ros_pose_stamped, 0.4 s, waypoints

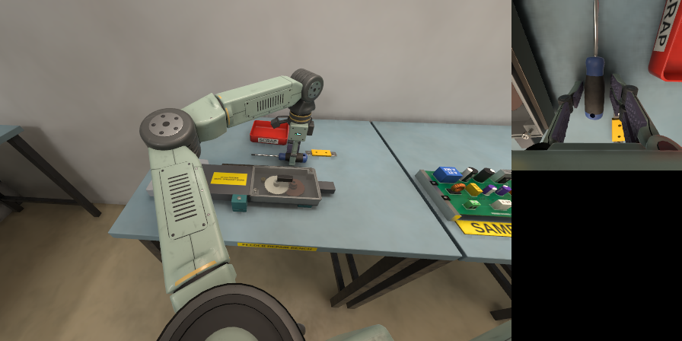R 685 -300 20, 0 0 -100, 90 -43 0, 46. Base. Head -17 45. Camera 234 -24 457, 68 -21 -71, -29 -96 0
pose: {position: {x: 0.6849, y: -0.2996, z: 0.0199}, orientation: {x: 0.846, y: 0.532, z: 0.001, w: 0.001}}
gripper: {position: 0.0456}
base: {forward: 0.0000, left: 0.0000, turn_left: 0.000}
head: {pan: -0.296, tilt: 0.786}

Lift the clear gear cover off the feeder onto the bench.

pose: {position: {x: 0.6843, y: -0.2994, z: 0.0316}, orientation: {x: 0.847, y: 0.532, z: 0.000, w: 0.001}}
gripper: {position: 0.0505}
base: {forward: 0.0000, left: -0.0001, turn_left: 0.000}
